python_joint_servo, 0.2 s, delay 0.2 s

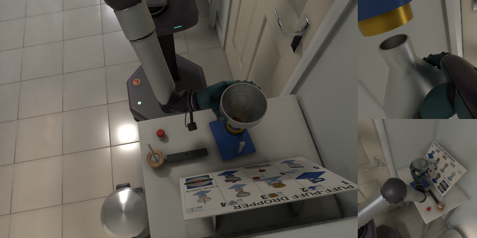R joints 12 53 16 100 109 91 84, 609 194 1096, 71 41 57, -42 90 -13, 96, tips 15 -18 120, 22 111 122, 4 115 120, -13 112 118, -29 106 101. Torso joints 683. Base. Camera 909 5 1790, -40 2 -92, 18 98 -6
arm.servo_j([0.207, 0.926, 0.277, 1.750, 1.907, 1.597, 1.466])
arm.gripper.move(0.096)
arm.move_thumb(0.015, -0.018, 0.120)
arm.move_index(0.022, 0.111, 0.122)
arm.move_middle(0.004, 0.115, 0.120)
arm.move_ring(-0.013, 0.112, 0.118)
arm.move_little(-0.029, 0.106, 0.101)
torso.move(0.683)
base.move(0.000, 0.000, 0.000)

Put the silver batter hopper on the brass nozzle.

arm.servo_j([0.214, 0.966, 0.297, 1.751, 1.929, 1.628, 1.452])
arm.move_thumb(0.012, 0.000, 0.124)
arm.move_index(0.020, 0.095, 0.126)
arm.move_middle(0.005, 0.109, 0.121)
arm.move_ring(-0.011, 0.106, 0.120)
